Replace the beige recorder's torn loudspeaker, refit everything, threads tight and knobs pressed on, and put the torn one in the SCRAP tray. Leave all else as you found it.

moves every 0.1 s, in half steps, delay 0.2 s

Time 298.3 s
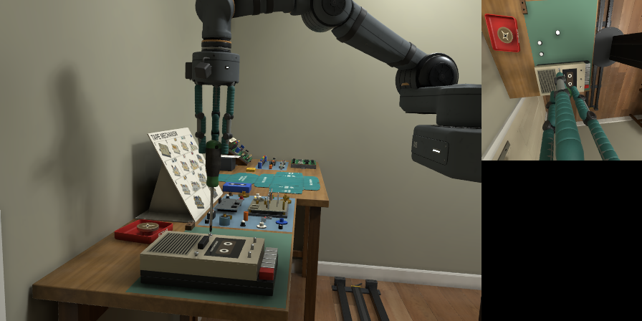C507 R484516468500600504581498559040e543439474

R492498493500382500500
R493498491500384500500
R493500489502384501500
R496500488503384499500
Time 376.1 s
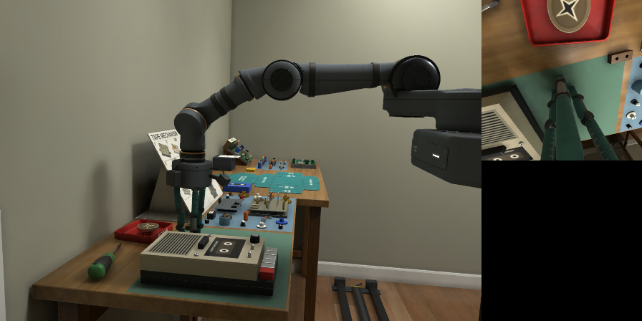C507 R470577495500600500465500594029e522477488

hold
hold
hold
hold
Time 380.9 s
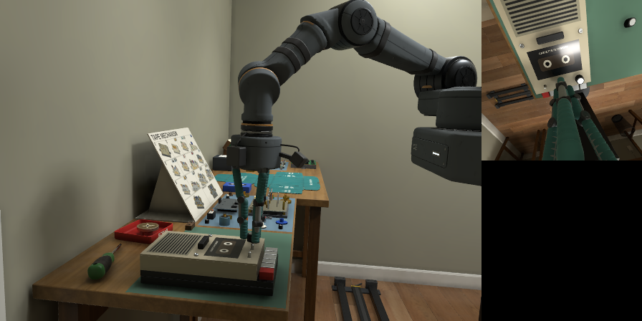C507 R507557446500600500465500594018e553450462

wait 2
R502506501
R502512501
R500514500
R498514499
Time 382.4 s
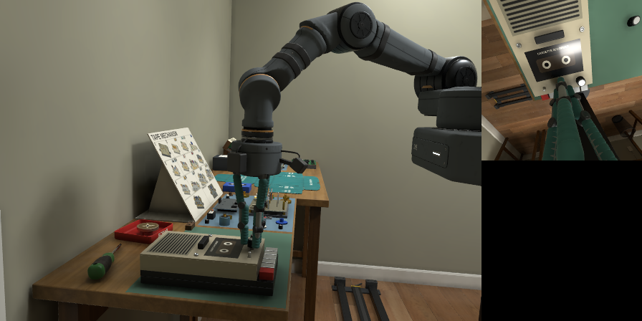C507 R507560446500600500465500594018e552452462

R500488500
R500496500
hold
hold
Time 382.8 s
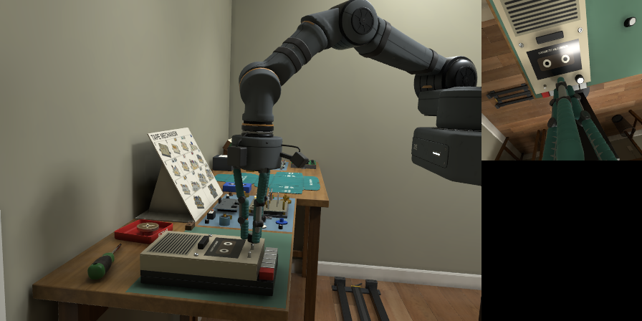C507 R507557446500600500465500594018e553450462

hold
hold
hold
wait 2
R500506500
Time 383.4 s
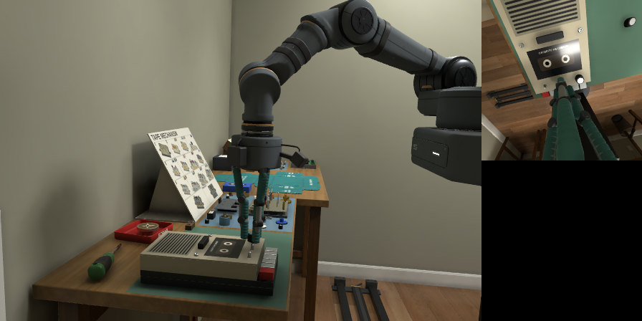C507 R507557446500600500465500594018e553450462

R499512502
R499514502
R500512500
R500512500
R500514500
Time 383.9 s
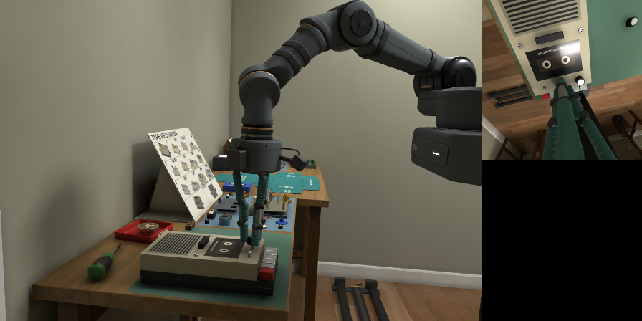C507 R507559446500600500465500594018e552451462

R498508499
hold
hold
R500508500
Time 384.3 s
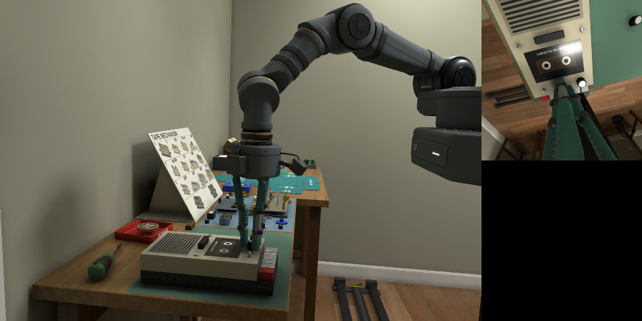C507 R507561446500600500465500594018e551452462

R500514500
R500522500
R500528500
R500530500
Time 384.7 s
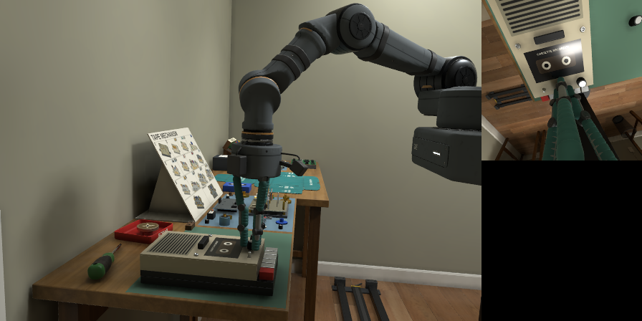C507 R507561446500600500465500594018e551452462

hold
hold
R500520500
R500512500
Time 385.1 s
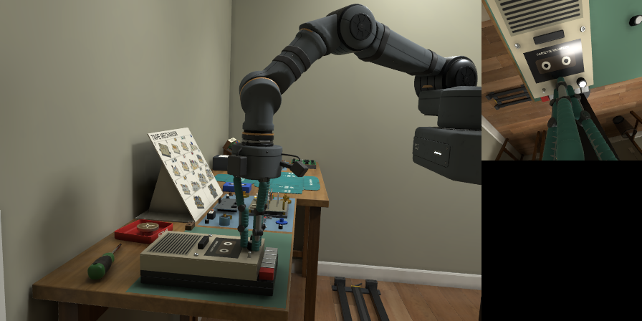C507 R507561446499600500465500594018e551453462

R500504500
R500498500
hold
R500496500
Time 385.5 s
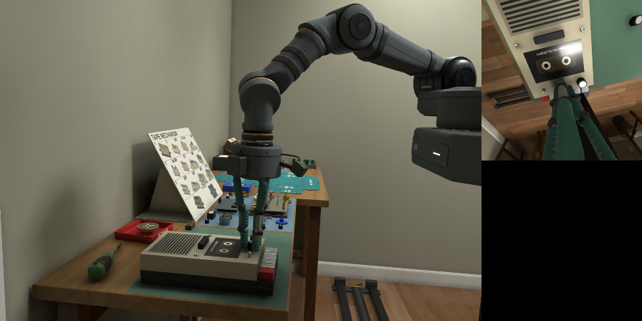C507 R507562446500600500465500594018e551452462

hold
hold
R500496500500500500514
hold
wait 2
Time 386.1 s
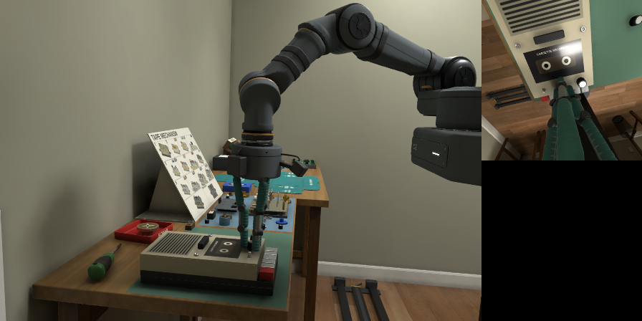C507 R507561446500600500465500594020e552452462

R500502500
hold
hold
hold
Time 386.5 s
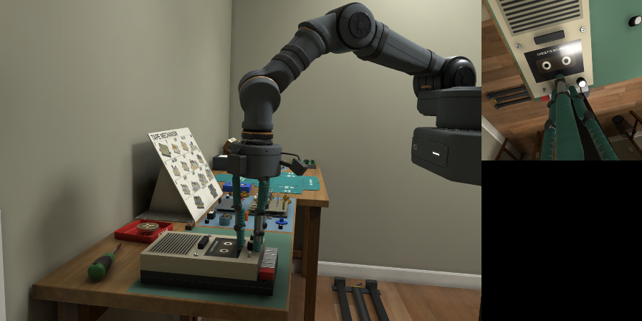C507 R507561446500600500465500594032e552452462

R500484500
R498466506
R492452527e511472521
R486452555e504474536
R479482582e495496547
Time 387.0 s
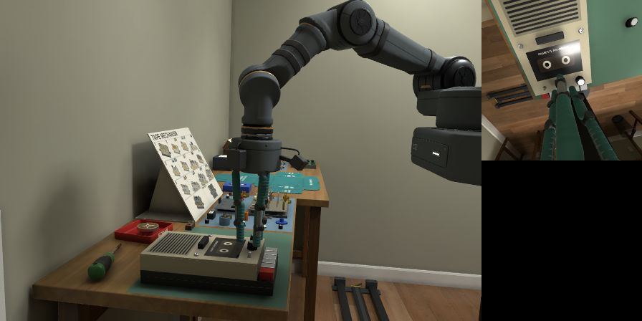C507 R507557446500600500465500594032e552449462

R470516598
R470536604
R468538603
R471538602
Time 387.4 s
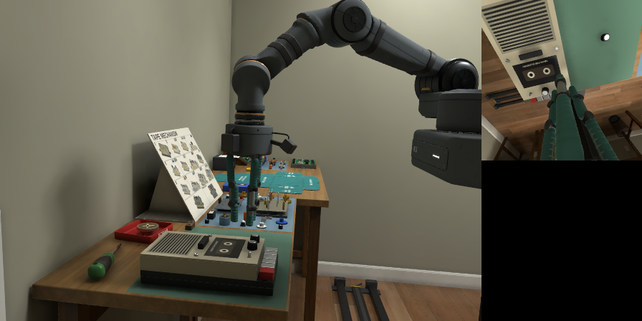C507 R502553463500600500465500594032e551448472

R471536602
R472534599e479540556
R473534592
R483530564
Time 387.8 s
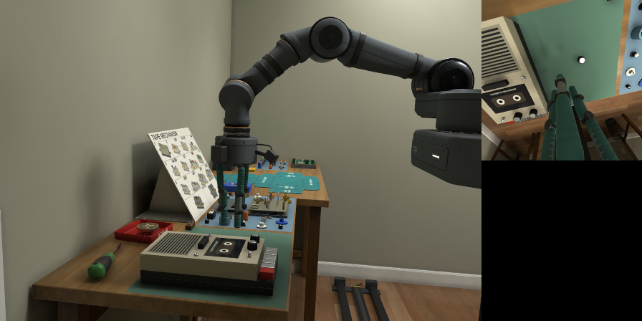C507 R496561485501600499465501594032e545455485

R489524534
R495514513
hold
R500500500502500501500
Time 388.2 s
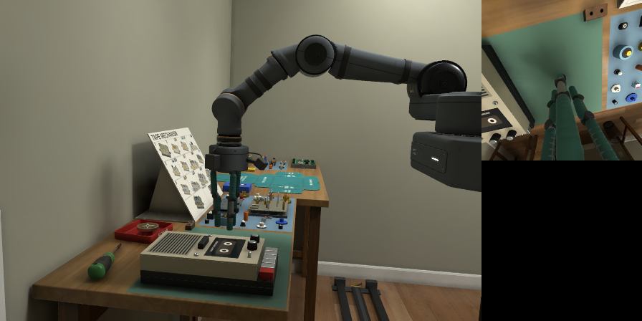C507 R492568500500600499465501594032e541462494

hold
hold
R500516500
R500532500
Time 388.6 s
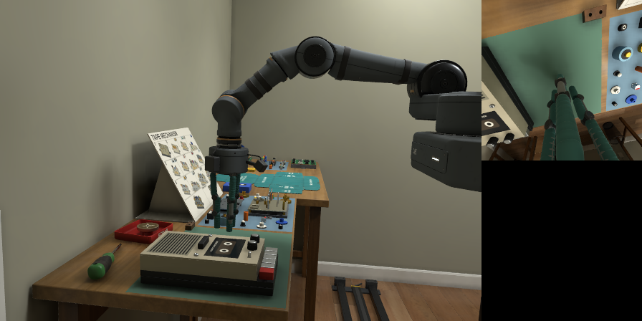C507 R492569500500600500465500594032e541463494

R498540499
R498536499
R500522500
hold
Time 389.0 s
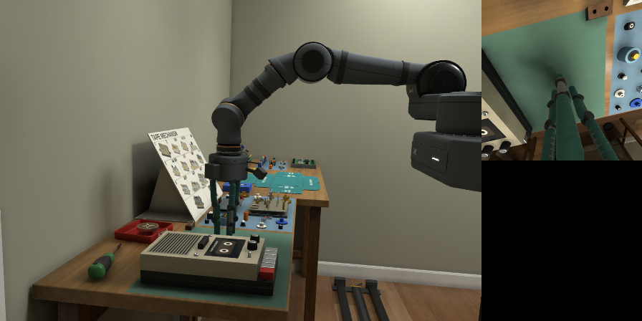C507 R492574500500600500465500594032e540467494

hold
R501500498500500500477
hold
hold
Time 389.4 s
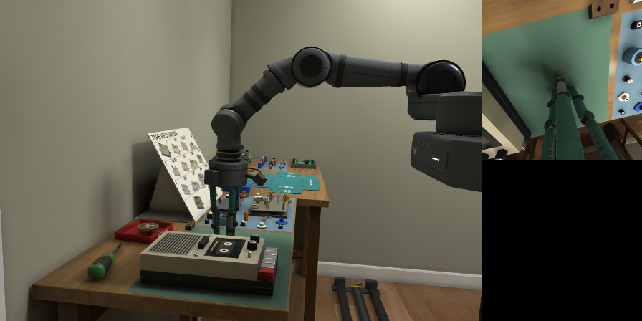C507 R492577500500600500465500594032e539469494

hold
hold
hold
hold
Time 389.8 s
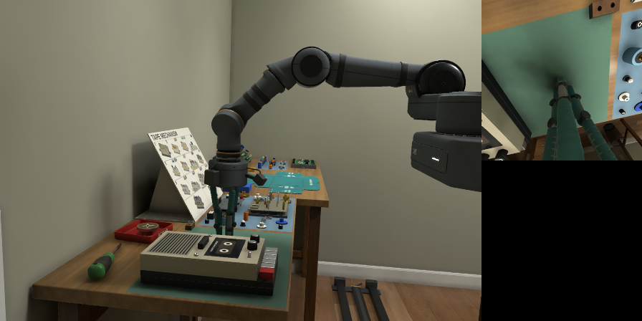C507 R492577500500600500465500594019e539469494

hold
hold
hold
R501480498
R502458490
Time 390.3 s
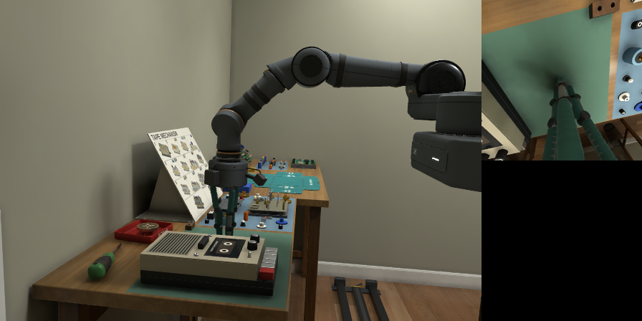C507 R492577500500600500465500594018e539469494

R509444459e520458475
R518444423e525458454
R523454396
R525466386
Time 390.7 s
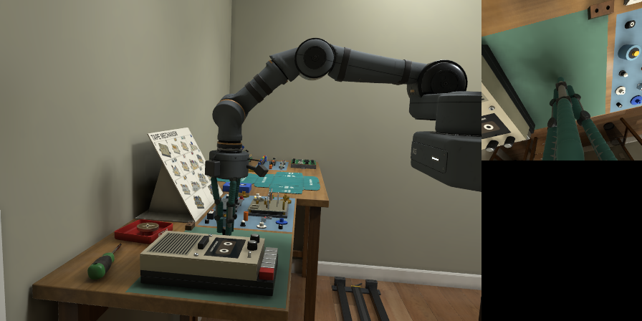C507 R493569496500600500465500594018e542463491

R524472381
R524472381
R524472381
R524472381498500499500e517484436
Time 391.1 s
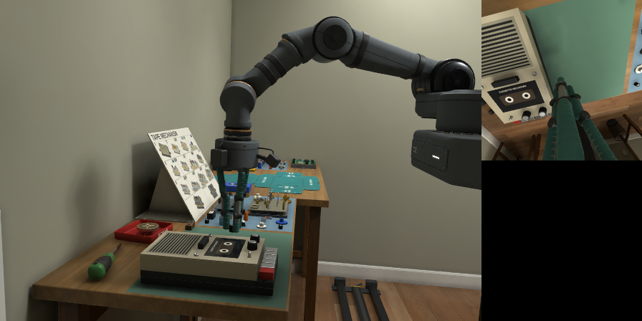C507 R498561472500600501465499594018e547454477

R526474382e519490437
R525478392
R517498425
R507518462
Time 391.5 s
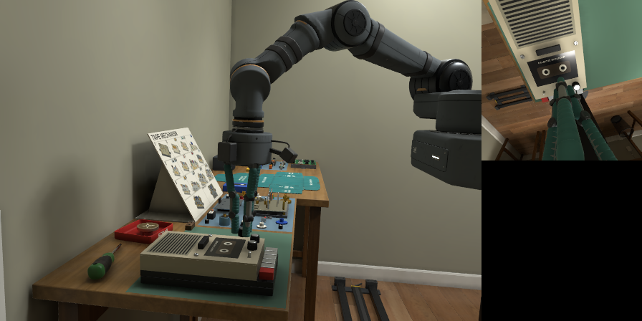C507 R503555446500600501465499594018e550450462

R500518487
hold
hold
hold
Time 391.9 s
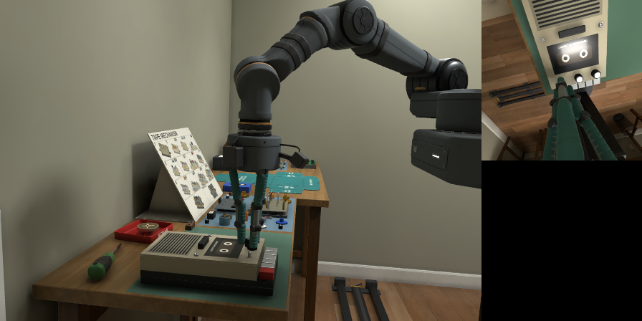C507 R505556435500600500465500594018e550451456

R500500500
hold
hold
hold
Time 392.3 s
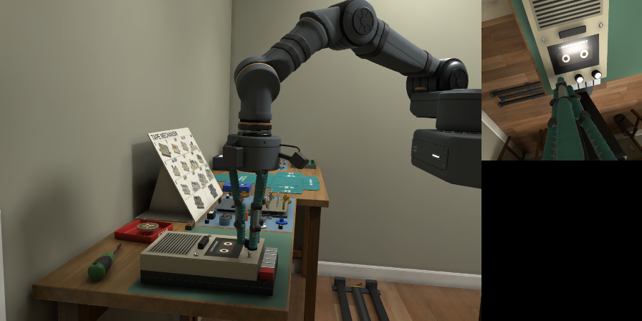C507 R505556435500600500465500594018e550451456

hold
R500508500
R500514500
R500516500
R500516500
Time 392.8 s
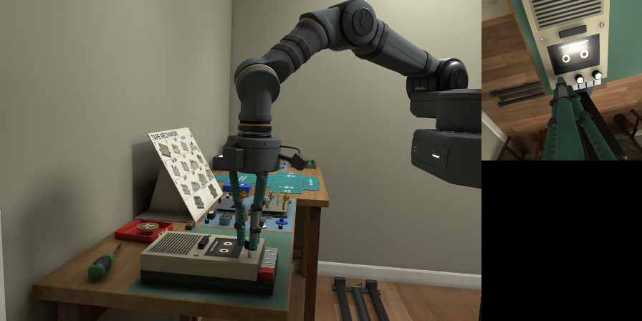C507 R505557435500600500465500594018e550451456

R500514500
R500514500
hold
hold
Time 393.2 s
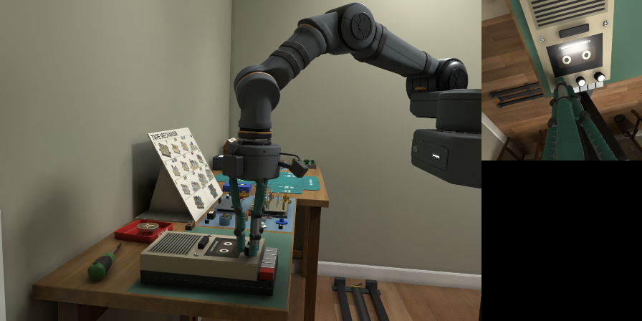C507 R505560435500600500465500594018e550453456

R500500500
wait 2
R500508500
R500514500
R500522500
